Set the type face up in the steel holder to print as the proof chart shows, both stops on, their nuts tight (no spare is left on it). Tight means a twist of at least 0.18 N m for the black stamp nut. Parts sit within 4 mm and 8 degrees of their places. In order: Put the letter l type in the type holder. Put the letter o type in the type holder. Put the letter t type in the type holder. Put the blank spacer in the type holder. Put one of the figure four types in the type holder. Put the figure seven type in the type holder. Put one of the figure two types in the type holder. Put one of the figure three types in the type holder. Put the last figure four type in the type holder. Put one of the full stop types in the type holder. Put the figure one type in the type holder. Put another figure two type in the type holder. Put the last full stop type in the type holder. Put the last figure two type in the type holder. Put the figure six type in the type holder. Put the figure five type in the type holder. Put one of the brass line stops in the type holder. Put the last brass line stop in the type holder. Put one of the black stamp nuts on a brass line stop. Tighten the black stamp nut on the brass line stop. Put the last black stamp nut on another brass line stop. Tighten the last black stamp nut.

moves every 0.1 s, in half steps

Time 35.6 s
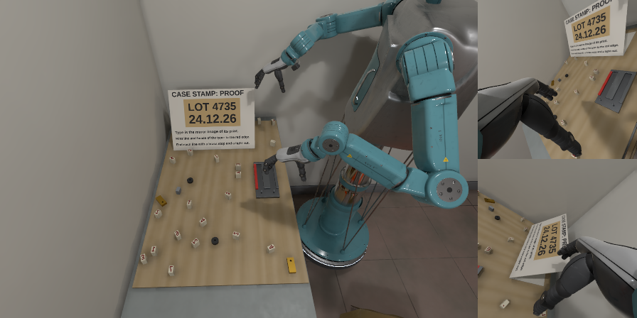C546 R532645497500600500407500535096t515488623i521606624m504606625e596601549 L535657384500600500593500465096t515512623i521394624m504394625e620628346

hold
Lm500502500
Li498500500m500519499
Li496500500m500544485
Li495500500m501554462
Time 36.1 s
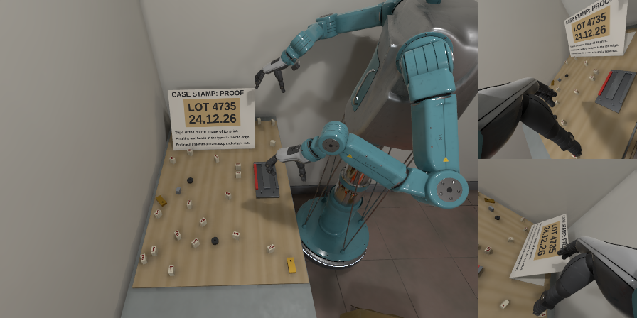C546 R532645497500600500407500536096t515488623i521606624m504606625e596601549 L535657384500600500593500465085t515512623i518395624m504429617e620628346

Lm502540457
Li498500500m502517470
Lm501504488
Lm500501494
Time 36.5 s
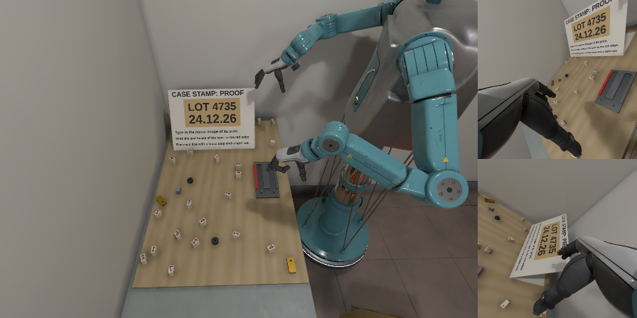C546 R532645497500600500407500536096t515488623i521606624m504606625e596601549 L535657384500600500593500465072t515512623i516395624m506456579e620628346

Li500501500m500500495
R499494498 L500498506500502500500t500494501i500506501
R501484497503498501500 L500494515500504500500t500489501i500511501
R500466494504496501500 L502488531500508500500t500488501i500514501
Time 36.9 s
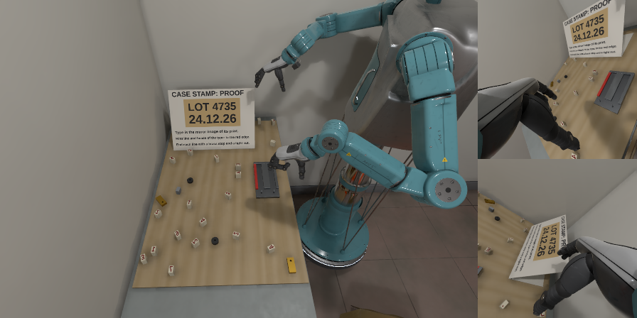C546 R532643497499600501406499535096t515488623i521606624m504606625e596600549 L535656386500600500593500463058t515504624i516404625m506456574e619628346

R501448491505494503500 L501480548501510502500t500487500i500514500
R500426487508490504500 L501472567503516501500t500488500i500513500
R499408484509488503500e477434495 L502466585503520501500t500487500i500512500
R500392479510486505500e477418493 L503460600503524501500t500487500i500512500
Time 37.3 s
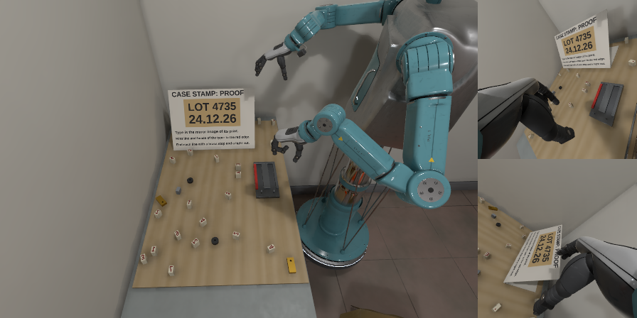C546 R532626494497600507404495528096t515488623i521606624m504606625e592591548 L535650402499600501587501452035t515489624i516421625m506456574e610628346

R501380479512484505500e481404493 L503456608503526501500t500489500i500505500
R501374479513484506500e487392492 L504456610503526501500t500492500i500505500
R501374479513484506500 L503458608503526501500t500500499i500504500m500500499
R503376478513482506500e501396483 L503456606504526501500t500499499i500507499m500500497e403514563
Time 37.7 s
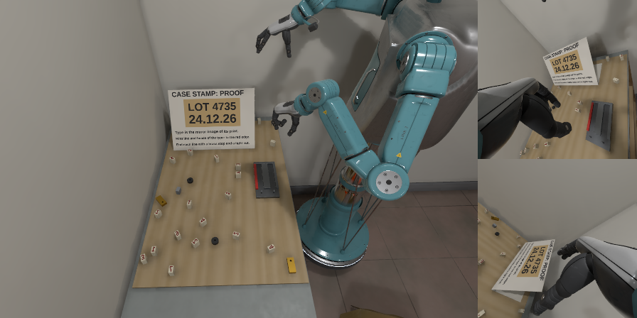C546 R532600490490598515402488515096t515488623i521606624m504606625e589570546 L536641424498600502577503436023t515481624i516428625m506456574e590629353

R501376479511482507500 L503456608504526501500t500501500i499500500m500500501e406514579
R501374479511482507500 L505454612504528501500t500496500i500502500m500500501e410508592
R501374479511484507500e518408477 L503452615504528501500t500499501i500498501m500500502e417500600
R501376479511482509500 L503452615504528501500t500498500i500502500
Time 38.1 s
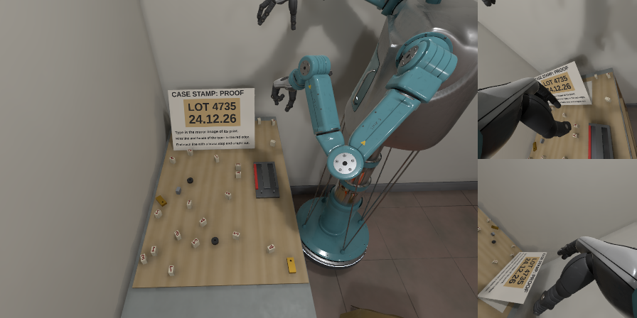C546 R532573485483596521402482501096t515488623i521606624m504606625e591551541 L537631448498600504563505422021t515479624i516429626m506457574e571630371

R503374478509482510500 L503454615504528501500i500498500
R504376480509482510500 L503456613504526501500
R502376480509482510500 L502458604503524501500
R502380480509482510500 L502462590503522501500t500501500
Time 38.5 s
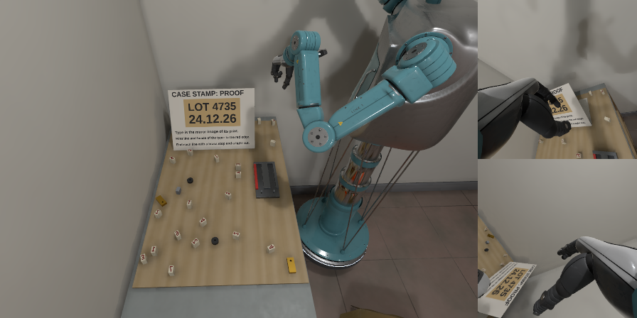C546 R532547481474593525404476487096t515488623i521606624m504606625e596536535 L537622471499600506547506412021t515478624i516427625m506457574e558626393

R502388480509484510500 L503468575504518501500
R501402483507486510500 L503478556504512499500
R501418485507488508500 L501486535502508499500
R501440491504490505500 L500492519
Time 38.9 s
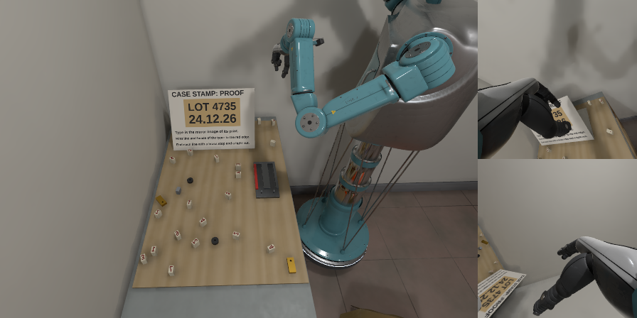C546 R532527478466590527407472476096t515488623i521606624m504606625e600527528 L538618482500600507540507408022t515479624i516427625m506457574e554621404

R500462494501494504500 L499496509503502501500
R499480496501496504500
R499492498
L499500498500500500500
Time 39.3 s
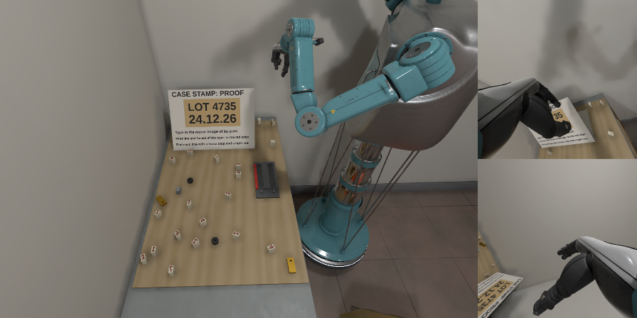C546 R532523477464589527408471473096t515488623i521606624m504606625e601525526 L538617482499600508539508408022t515479624i516427625m506457574e554621405

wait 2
B501501498
B504508488
B509519471
L497502497 B514530454
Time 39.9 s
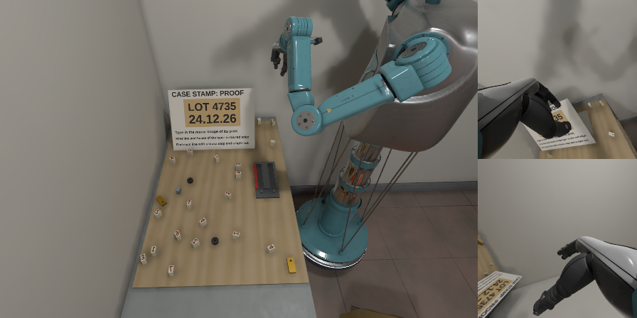C546 R531523480464589528407470477096t515488623i521606624m504606625e601525524 L537617484499600508535508407022t515479624i516427625m506457574e549621406

B518537444
B520538442
B518534448
B513526460
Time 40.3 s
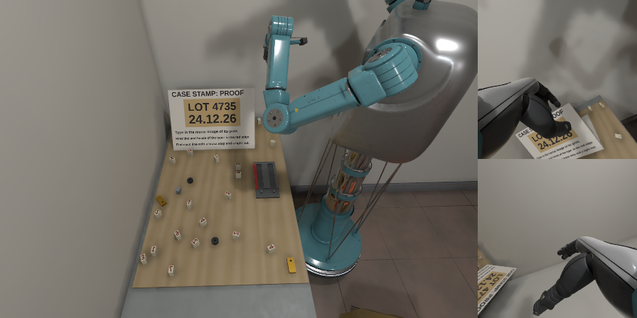C546 R522523485470589534405471493096t515488623i521606624m504606625e600525519 L528618489501600508519508402022t515479624i516427625m506457574e529621410

B507514477
hold
hold
hold
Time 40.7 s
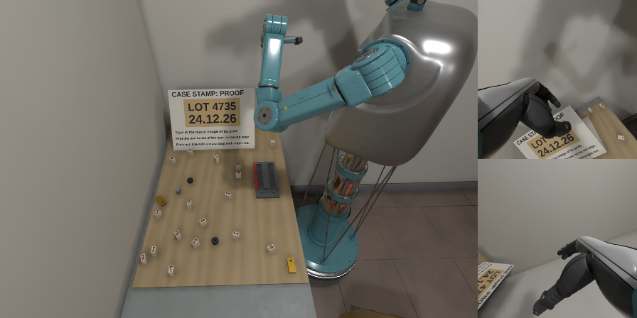C546 R521523488471589535404471497096t515488623i521606624m504606625e600525517 L528617491501600508515508401022t515479624i516427625m506457574e524621412

hold
hold
hold
hold
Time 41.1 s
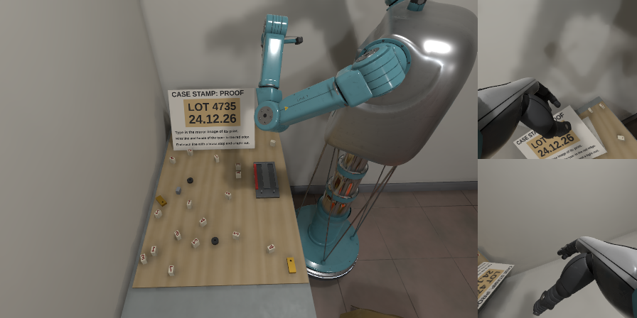C546 R521523488471589535404471497096t515488623i521606624m504606625e600525518 L527617491501600508515508401022t515479624i516427625m506457574e525621412

hold
hold
hold
R500502500 L500502500
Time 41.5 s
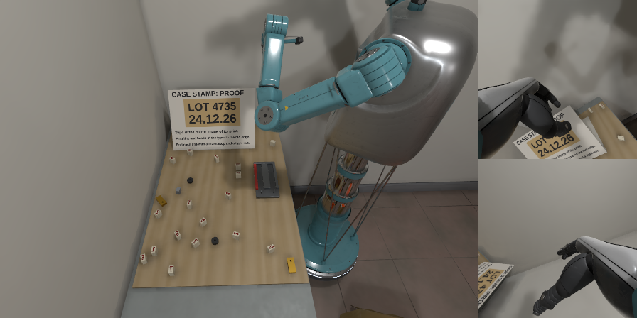C546 R521523488471589535404471497096t515488623i521606624m504606625e600525518 L528617491501600508515508401022t515479624i516427625m506457574e525621412

R500508500e503504501 L500508500e497506499
R501516502e504510501 L500516500e495514497
R500524500e504520501 L500524500e493522498
R498532501e503528501 L500532500e493530498
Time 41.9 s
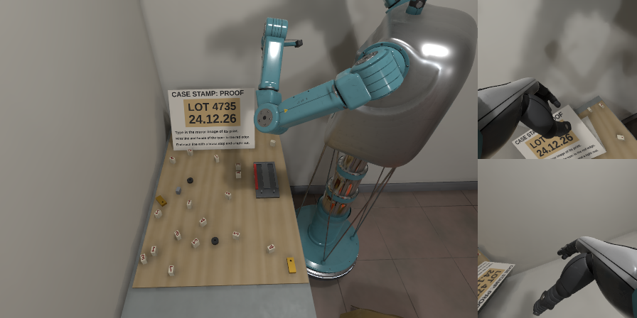C546 R521527488472589535404471497096t515488623i521606624m504606625e601527518 L528621491501600508515508401022t515479624i516427625m506457574e524624412

R498540501e503534501 L500540500e493538498
R500546500e501540504 L500546500e495544497
R500552500e501542508 L500554500e496546495
R498552501e501542508 L500552500e496546495
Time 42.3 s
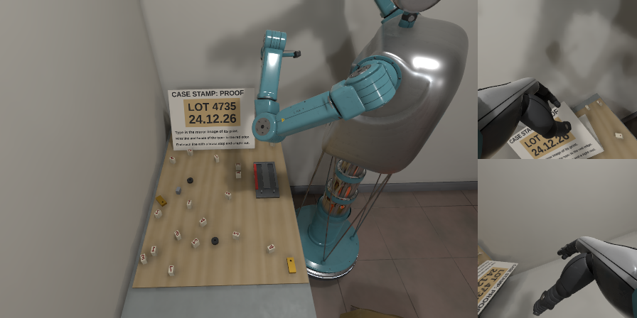C546 R521536488471589535404471497096t515488623i521606624m504606625e601535519 L528631491501600508515508401022t515479624i516427625m506457574e523633411

R499548503e500540506 L498548501e495544497
R500544500e499540503 L498542501e494542502
R500542500e497540503 L500542500e494542502
R500540500e496540501 L500540500e492542502
